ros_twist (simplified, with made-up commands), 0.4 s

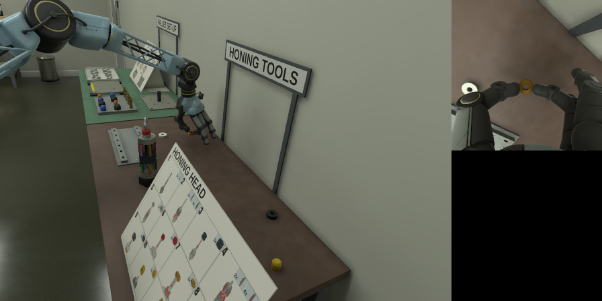R 954 -169 53, 12 -4 -99, -7 -100 3, 22, tips 0 -24 158, 30 95 176, 0 21 160, -30 97 175. Camera 15 -759 580, 80 36 -48, 45 -89 9

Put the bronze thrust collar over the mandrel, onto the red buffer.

twist: {linear: {x: -0.166, y: -0.020, z: 0.154}, angular: {x: 0.00, y: 0.00, z: 0.01}}
gripper: {position: 0.007}
thumb: {thumb_x: 0.000, thumb_y: 0.000, thumb_z: 0.000}
index: {index_x: 0.000, index_y: 0.000, index_z: 0.000}
middle: {middle_x: 0.000, middle_y: 0.000, middle_z: 0.000}
ring: {ring_x: 0.000, ring_y: 0.000, ring_z: 0.000}
